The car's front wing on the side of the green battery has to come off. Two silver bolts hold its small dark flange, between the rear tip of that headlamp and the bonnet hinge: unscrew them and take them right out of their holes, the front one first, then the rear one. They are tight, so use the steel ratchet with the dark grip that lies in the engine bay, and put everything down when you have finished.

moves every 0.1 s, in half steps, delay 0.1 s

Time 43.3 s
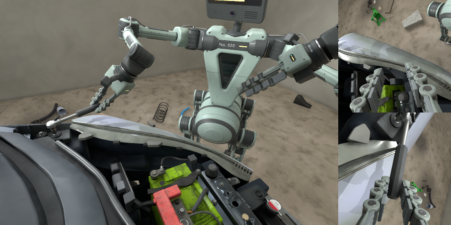C534 R442583390433574504441444558019e460536470 L563559375440572535578542546037e658565388

hold
R498502502
R500510502496500503500
R502516502497500505500
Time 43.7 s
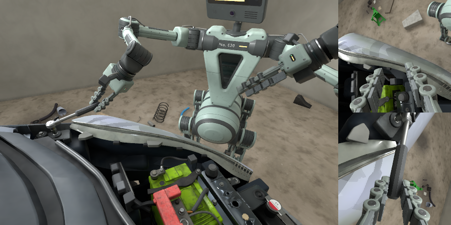C534 R441584391432573503442444559019e460536471 L563559375440572535578542546037e658565388

R502516500496502503500
R500512500
hold
R500504500502498498500
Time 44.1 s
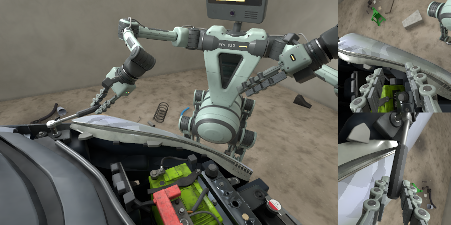C534 R442586391430572502444444561019e459537471 L563559375440572535578542546037e658565388

hold
hold
R499490496507500495500
R497478494511502490500
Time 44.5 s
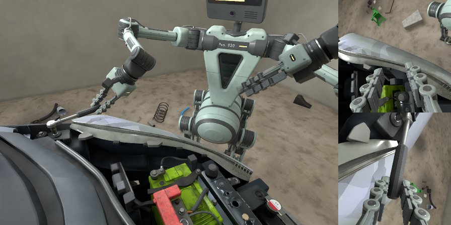C534 R442585391431572503443443560019e460537470 L563559375440572535578542546037e658565388

R495468493514500486500
R491462493516500485500
R488464492514500487500
R490472491511500490500
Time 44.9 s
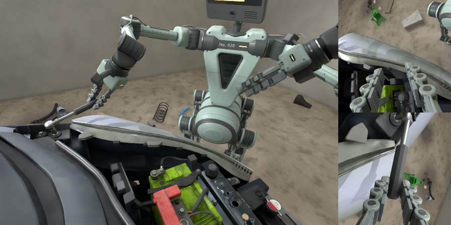C534 R440578389441579513437444553019e464534465 L563559375440572535578542546037e658565388

R495486497507500495500
hold
hold
R500500498
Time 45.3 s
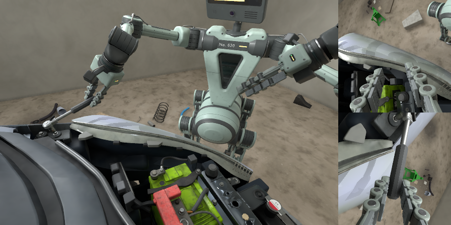C534 R439577389443581515435444551019e465533464 L563559375440572535578542546037e658565388

R500502498
R500504500500500500500
R502504500
R502502502
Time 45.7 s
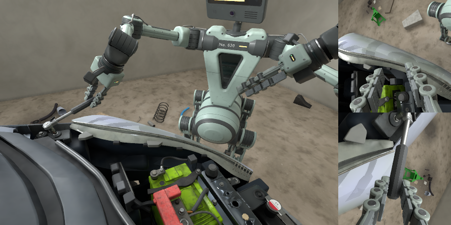C534 R439578388443581516435444551019e465534463 L563559375440572535578542546037e658565388

R505500503
R503500504
R503500504
hold
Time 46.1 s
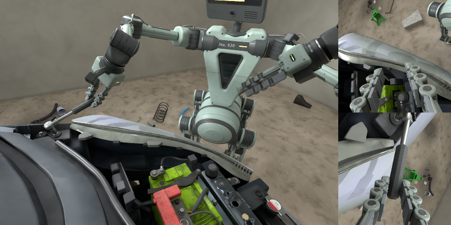C534 R440578389443580515435444551019e464534464 L563559375440572535578542546037e658565388

R502500500
hold
hold
R497504509496494503500
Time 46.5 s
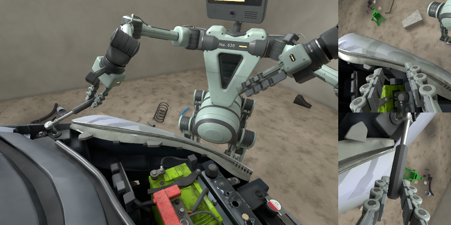C534 R440578389443580515435444552019e465534464 L563559375440572535578542546037e658565388

R492510515495488505500
R492510515495488505500
R498510511495494505500
R508510499495506505500
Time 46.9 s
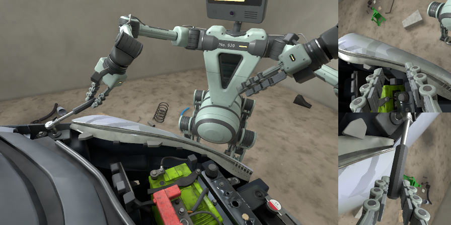C534 R439580392438578507434443549019e460535471 L563559375440572535578542546037e658565388

R518512487495516505500e516498473
R521512482495520505500
R518510487493516505500
R506508501495502505500
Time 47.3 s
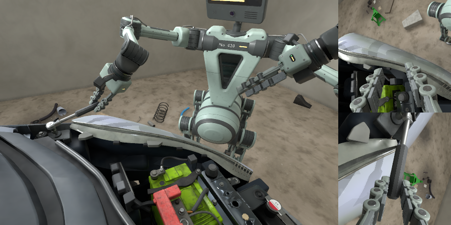C534 R442583389436576512443443559019e463535465 L563559374440572535578542546037e658566388

R494504511497490505500
R494500511498490502500
hold
hold
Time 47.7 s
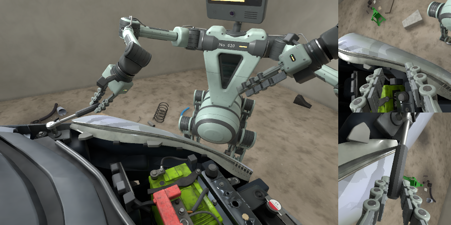C534 R442584390434575507442444559019e461536468 L563559374440572535578542546037e658566388

R499500504
hold
R502508502496500503500
R504514499493500505500
R502512500
